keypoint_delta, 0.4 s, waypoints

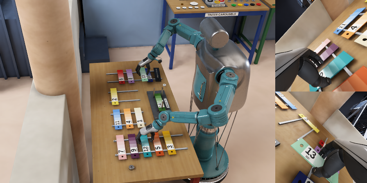R 73 1257 1854, 0 100 0, -99 0 -15, 40, tips 16 18 124, 21 73 125, 4 73 126. L 79 1291 1201, 0 100 -1, 99 0 14, 51, tips 15 -14 125, 21 -80 125, 4 -80 125. Base. Camera 1333, 2 61 79, 100 -2 0

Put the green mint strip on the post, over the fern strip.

R557448358487500498516500503t501516497i500490498m500493498 L500500500496500500504500501t500500500i500499500m500500500
